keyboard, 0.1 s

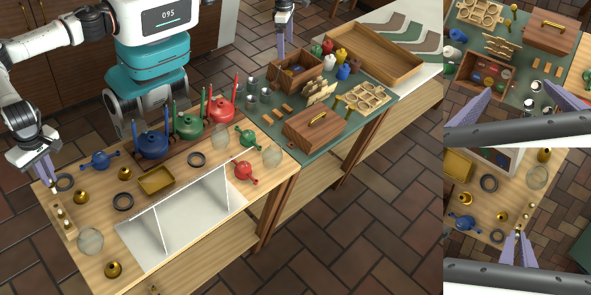R -411 892 598, 0 100 0, -51 0 -86, 11. L 348 830 1272, 24 97 -9, -36 0 -93, 128. Base. Camera 1059, 8 76 65, 100 -10 0

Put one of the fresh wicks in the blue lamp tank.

R> d17 r11 w9 e1 x2
